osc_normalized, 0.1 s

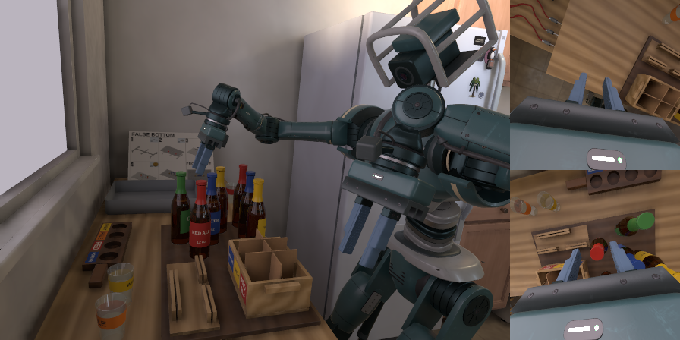R 570 -196 1082, 34 3 -94, 6 -100 -1, 54. L 404 329 1084, 34 5 -94, 20 -98 1, 30. Base. Camera 670 688 1291, -28 -93 -23, -96 27 6

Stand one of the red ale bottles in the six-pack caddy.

[0.000, 0.000, -0.031, 0.000, 0.000, 0.000, 0.02, 0.000, 0.000, 0.000, 0.000, 0.000, 0.000, 0.45, 0.000, 0.000, 0.000]
